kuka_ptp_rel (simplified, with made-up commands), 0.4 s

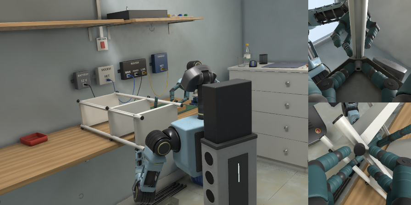R joints 97 32 -44 107 -56 92 -156, 319 -10 986, -11 66 -74, 43 70 56, 26, tips 18 -21 131, 19 21 131, -19 21 131, -19 -21 131. L joints 10 14 -15 129 -39 54 -84, 314 33 960, -21 -70 68, -19 71 68, 112, tips 19 92 115, 19 -92 115, -19 -14 131, -19 10 131. Torso joints 392. Base. Camera -992 760 1346, 87 -43 -23, -45 -89 -8

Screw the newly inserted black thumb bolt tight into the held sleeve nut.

R: PTP_REL {A1 0.10, A2 0.00, A3 -0.15, A4 0.06, A5 -0.01, A6 -0.01, A7 -0.22}
R: GRIP(26.2)
